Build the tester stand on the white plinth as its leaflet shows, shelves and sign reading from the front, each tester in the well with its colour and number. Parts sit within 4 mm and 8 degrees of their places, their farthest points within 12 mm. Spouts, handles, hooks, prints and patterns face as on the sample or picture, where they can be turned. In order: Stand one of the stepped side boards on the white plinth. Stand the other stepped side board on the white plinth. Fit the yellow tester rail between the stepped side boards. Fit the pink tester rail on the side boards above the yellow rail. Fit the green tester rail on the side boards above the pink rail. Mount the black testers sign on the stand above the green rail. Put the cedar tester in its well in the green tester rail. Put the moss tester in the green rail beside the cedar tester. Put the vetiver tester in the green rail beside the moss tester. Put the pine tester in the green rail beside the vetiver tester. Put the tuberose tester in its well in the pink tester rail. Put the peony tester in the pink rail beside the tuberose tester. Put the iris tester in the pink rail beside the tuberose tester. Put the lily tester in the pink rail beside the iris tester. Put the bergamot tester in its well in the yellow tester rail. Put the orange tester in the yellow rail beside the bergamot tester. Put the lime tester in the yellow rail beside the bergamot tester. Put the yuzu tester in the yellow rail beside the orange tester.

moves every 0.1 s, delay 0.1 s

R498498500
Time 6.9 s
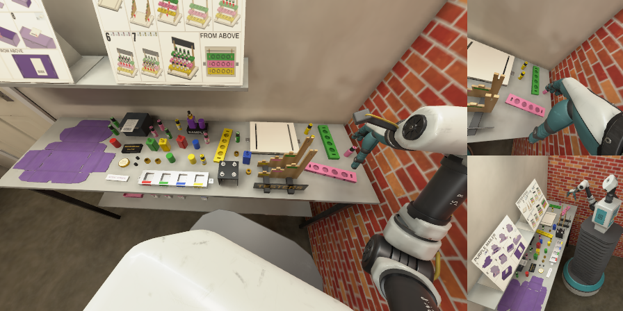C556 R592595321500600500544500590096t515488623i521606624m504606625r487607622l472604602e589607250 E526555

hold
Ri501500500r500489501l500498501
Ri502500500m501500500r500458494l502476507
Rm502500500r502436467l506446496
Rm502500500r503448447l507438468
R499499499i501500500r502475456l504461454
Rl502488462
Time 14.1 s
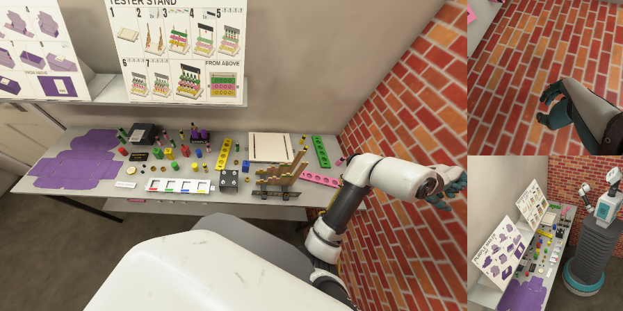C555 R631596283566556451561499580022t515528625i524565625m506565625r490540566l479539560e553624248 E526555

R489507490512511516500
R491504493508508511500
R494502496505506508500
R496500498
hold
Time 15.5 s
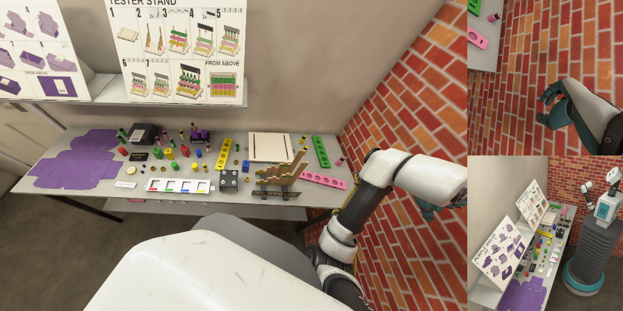C555 R626600279544576453572501569022t515528625i524565625m506565625r490540566l479539560e559623249 E526555

B500500501
B499502507
B498505518
B497509530
B496513541
B494516551
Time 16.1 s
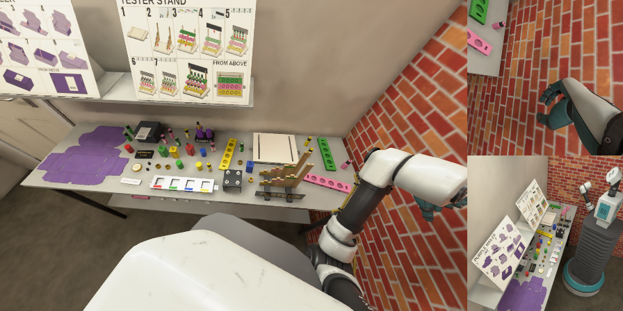C555 R625600280544577453572501569022t515528625i524565625m506565625r490540566l479539560e558623250 E526555

B493518560
B492520568
R499499499 B491521572
B491523577
B491524578
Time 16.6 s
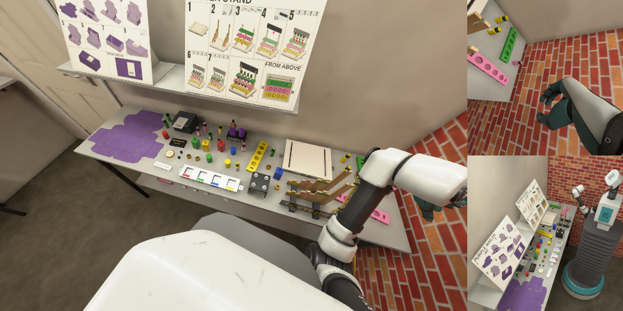C555 R625600279544576453572501569022t515528625i524565625m506565625r490540566l479539560e559623249 E526555

B491523578
B490523577
B491521571
B492519565
B493517558
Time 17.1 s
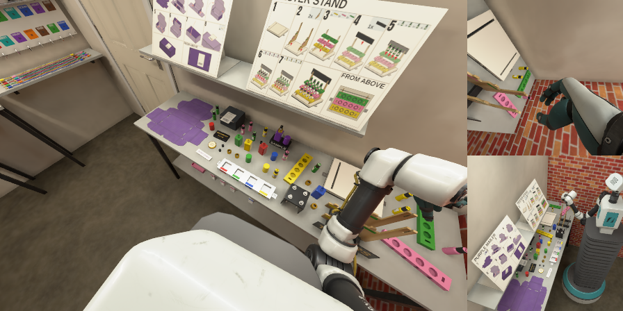C555 R626600279544576453572501569022t515528625i524565625m506565625r490540566l479539560e558623250 E526555

B495515550
B496512539
B497508527
B498505516
hold
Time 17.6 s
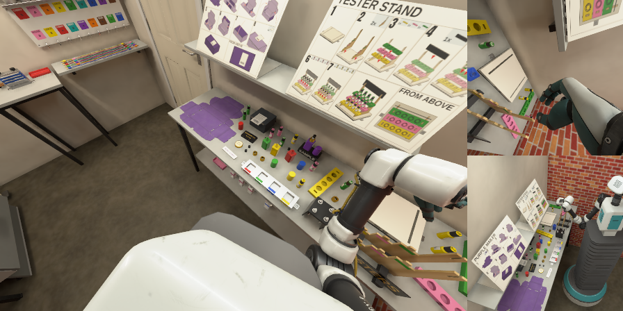C555 R626600279544576453572501569022t515528625i524565625m506565625r490540566l479539560e560623248 E526555

hold
hold
hold
hold
R500506498
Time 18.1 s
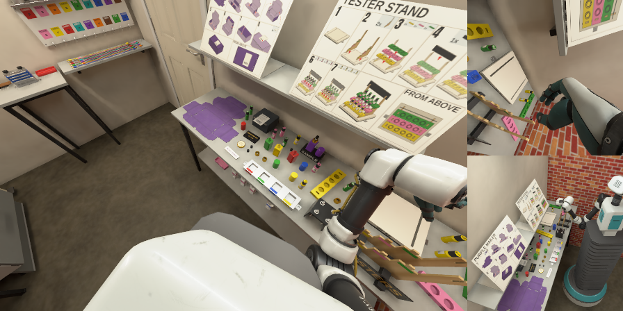C555 R626600280544577453572501569022t515528625i524565625m506565625r490540566l479539560e559623249 E526555

R504516495
R509528491
R511537489499500499500
R513543487
R513546486
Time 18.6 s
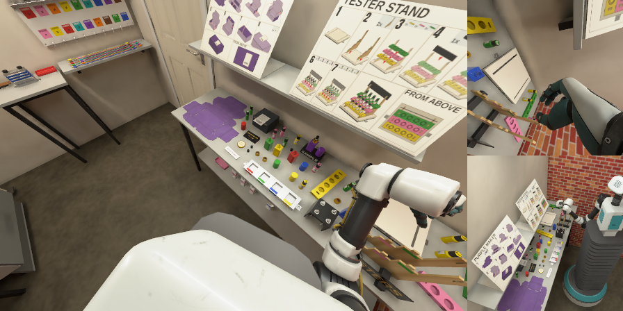C555 R630613276545576452572501569022t515528625i524565625m506565625r490540566l479539560e561627232 E526555

R513546485
R513547485501500500500
R512544486
R511540488501499500500
R508535491
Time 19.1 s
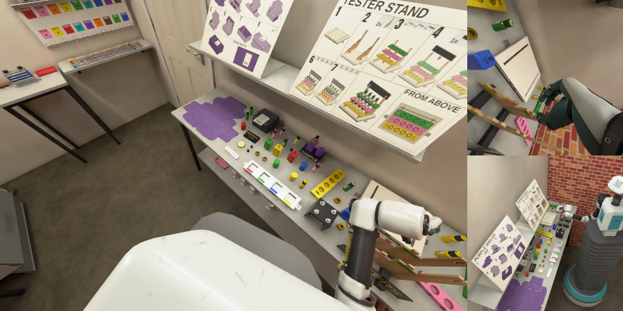C555 R637636269545576453572500569022t515528625i524565625m506565625r490540566l479539560e563627209 E526555

R505528494
R502519497501500500500
R501512499
R500506501
hold
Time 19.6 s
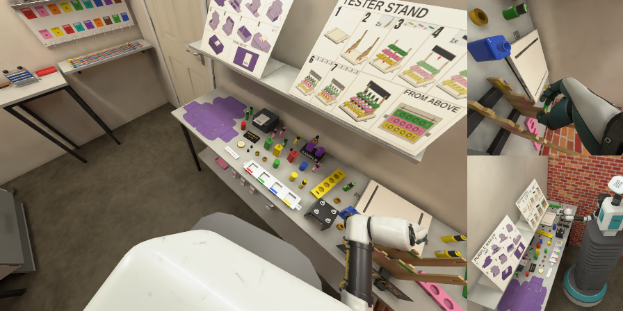C555 R639647266545577454572500569022t515528625i524565625m506565625r490540566l479539560e563626204 E526555

hold
hold
hold
R499506500
R500514500
R500520500
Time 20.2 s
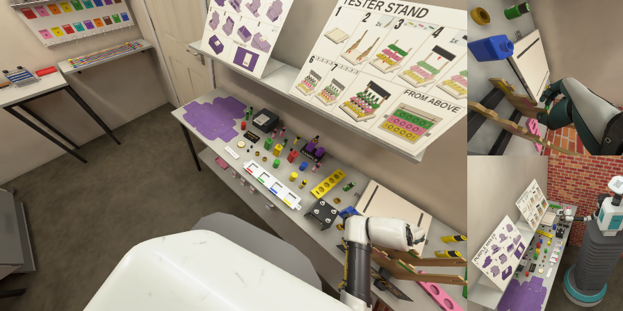C555 R639650266545577454572500569022t515528625i524565625m506565625r490540566l479539560e563627204 E526555

R500521501
R500518501
R500513501
R499506500500500501500
hold
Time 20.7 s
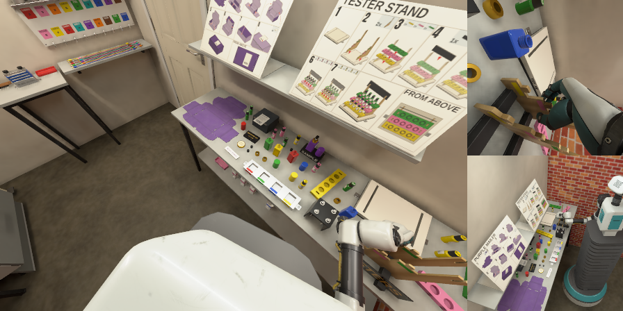C555 R639659266544577454572500569022t515528625i524565625m506565625r490540566l479539560e560627204 E526555

hold
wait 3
R500498502
hold
hold
hold
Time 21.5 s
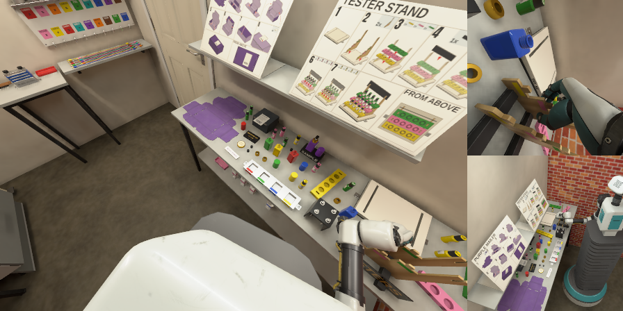C555 R640659267544577454572500569022t515528625i524565625m506565625r490540566l479539560e560627204 E526555

Rt500506500i500495500m500496500
hold
Ri500495500m500495500
Rt500505500i500495500m500495500
Rt500505500i500495500m500495500
Rt500505500i500494500m500495500
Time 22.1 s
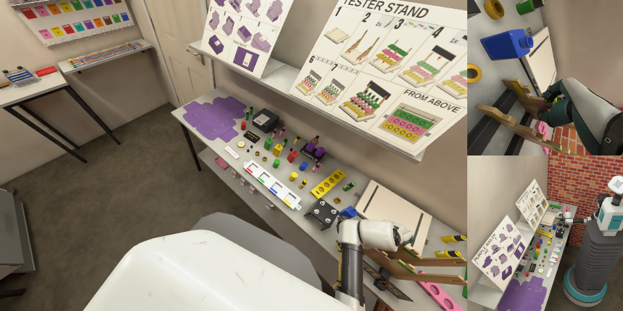C555 R640659267544577454572501569011t515534625i524560626m506560625r490540566l479539560e560627204 E526555

Rt500505500i500494500m500495500
Rt500500499i500494500m500495500
Rt500506498i499498499m500499499r500500499
Rt501513495i498496497m500497497r500500497l500500498
Rt502520493i498494496m500496496l500500497
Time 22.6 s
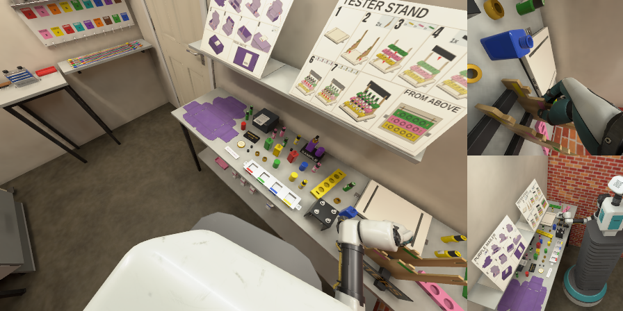C555 R640659267544577454572500569003t515536625i524554626m506554626r490540566l479539560e560627204 E526555

Rm500494497r500500497
Rt502516494i498492497m499493497r500500497l501500497
Ri498491497r500500497
Rt502515495r500500497l501501498
Rr500500497l500500498
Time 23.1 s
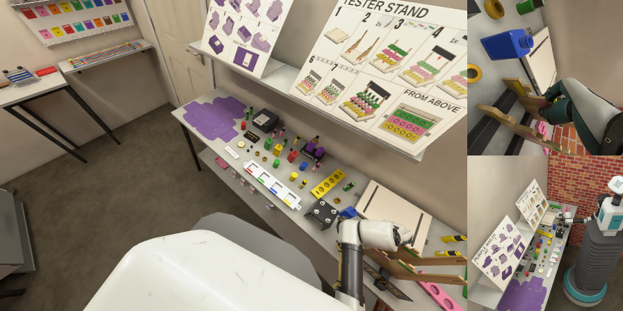C555 R640659267544577454572501569001t515539624i523555625m506556625r490540562l479539556e560627204 E526555

hold
Rt502515494r500501497l500500498
R499494500
R499485500
R501473504499496500500r499501499l500501499
R505464511499488501500
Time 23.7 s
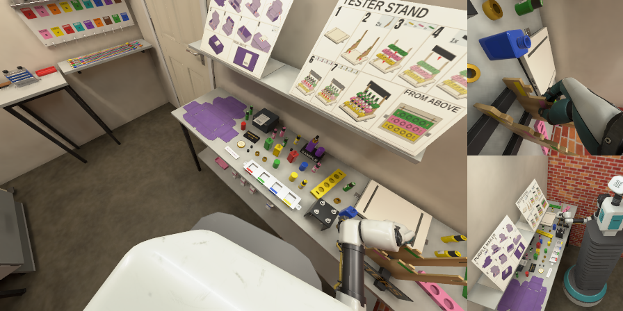C555 R639657266544577454572501569001t515539624i524555626m506556625r490541557l479540552e561627204 E526555

R509464519499479502500
R511471526499472504500r500501499l500501499
R513479530498468504500
R513485532498467503500
R512489534499466503500
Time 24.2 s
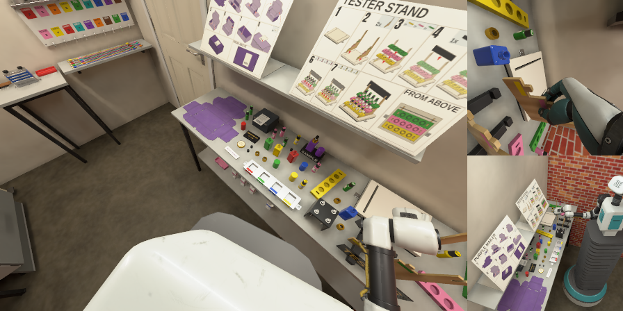C555 R645643277555578470542505591001t515539624i524555626m506556625r490542556l478541551e575621200 E526555

R511491535500466503500
R511493535501466502500
R510495535502466501500
R510498534503466501500
R509500532504467501500
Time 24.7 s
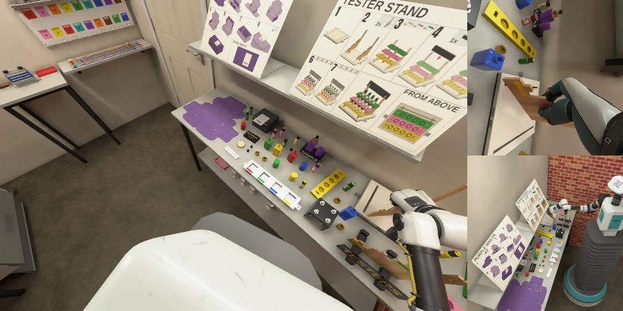C555 R651639295560580504485506599001t515539624i524555626m506556625r490542556l478541551e591611200 E526555

R508502529505468500500
R507505526506471499500
R505508522507475499500
R503512516506481500500
R501514509504487500500
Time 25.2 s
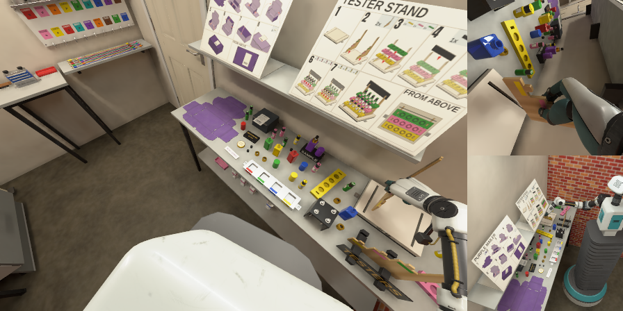C555 R654642311548578541436499577001t515539624i524555626m506556625r490542556l478541551e600606212 E526555

R499513504
R498508501
hold
R499499499
hold
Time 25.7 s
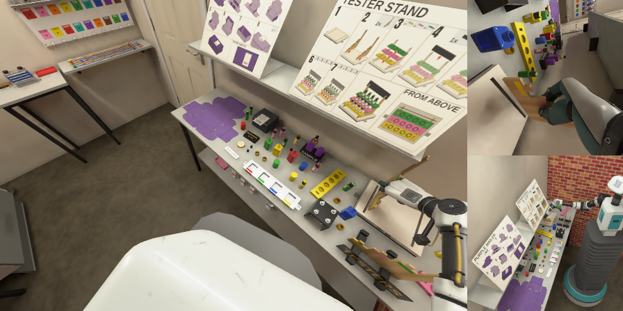C555 R655647312544577547430497571001t515539624i524555626m506556625r490542556l478541551e600607215 E526555

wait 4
R498498499
hold
hold
hold
R499504499502500500500
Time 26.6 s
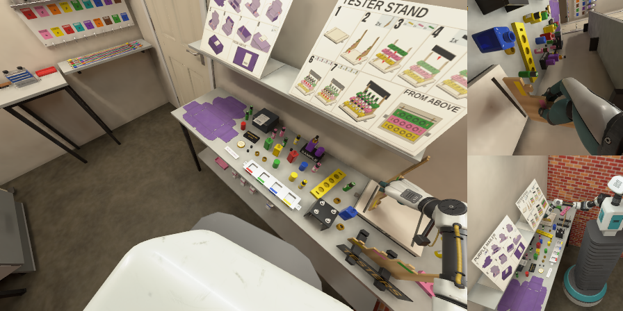C555 R655647312544577547430497571001t515539624i524555626m506556625r490542556l478541551e600607214 E526555

R499511499502499501500
R499513499502499501500
R499510500502499501500
R499507500
R499505500
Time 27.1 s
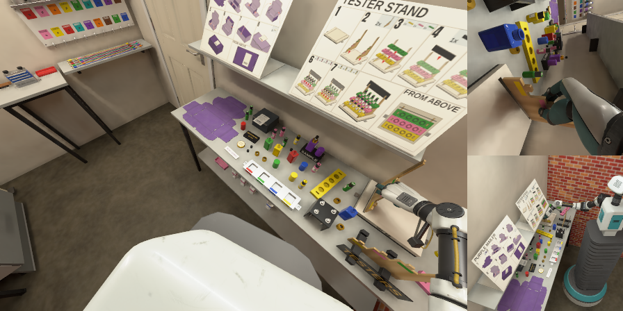C555 R655653312542576550429494570001t515539624i524555626m506556625r490542556l478541551e599608215 E526555

R499503502
R500502502
R500503501
R499505500
R499506499
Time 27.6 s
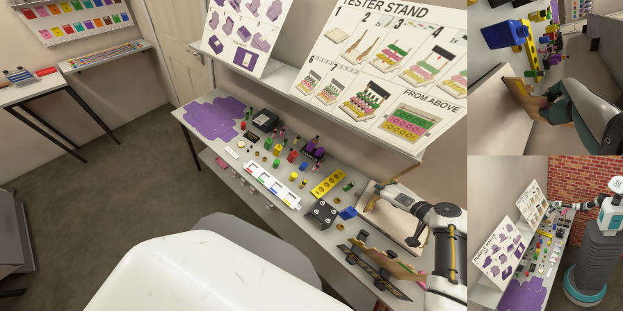C555 R655655313543575550429493570001t514539624i524555626m506556625r490542556l478541551e599608217 E526555

Rt503514495i498491496m500492496r500501499
hold
R498502499
hold
hold
hold
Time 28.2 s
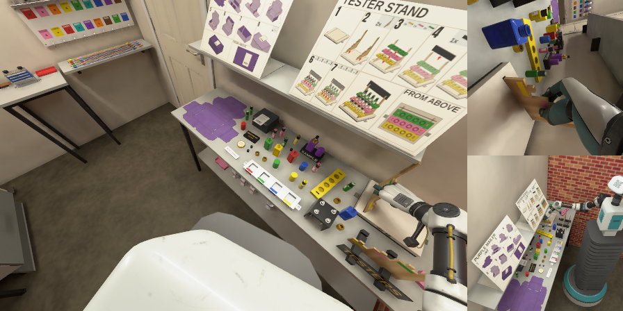C555 R655656313543575550429493570001t514539624i523554625m506555625r490543556l478541551e598608217 E526555

R498505498500500499500t505518493i498489495m500491495
R498509498501500498500t505519493m500490495
R497513497502501497500
R497513497503501497500
R497512497
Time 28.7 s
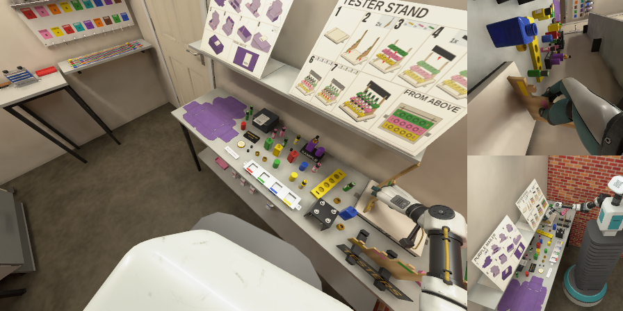C555 R655658313546572552430494571000t514539624i524554625m507555624r490543556l478541551e597610216 E526555

R498512498501500499500
hold
R499506499500500500500t507520492
R499500499
R499497499
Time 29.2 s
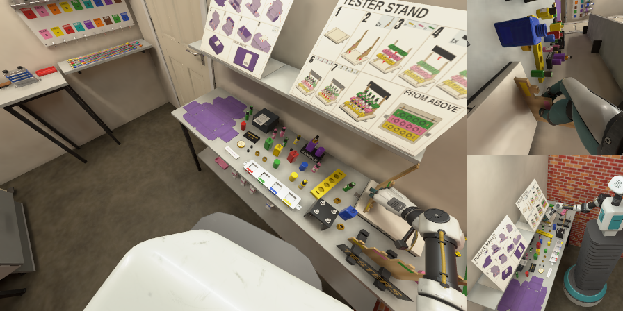C555 R655660312547570554430493571001t514539624i524554625m507555624r490543556l478541551e597610215 E526555

R499496500
hold
hold
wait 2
R498497500500500499500
R498497500499500499500
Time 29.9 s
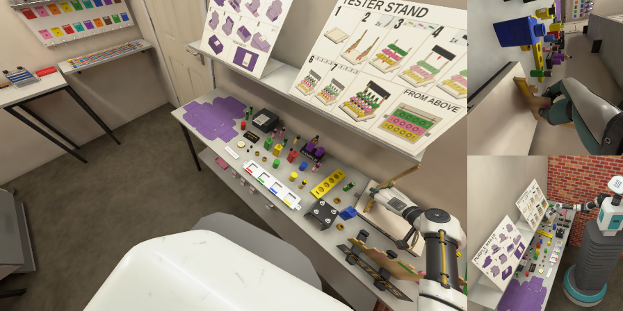C555 R655660312547571553430493571001t515539624i524554625m507555624r490543556l478541551e596610215 E526555

R498497500499500499500
hold
hold
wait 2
R498498500500500499500
R498498500499500499500t506521491i497490496
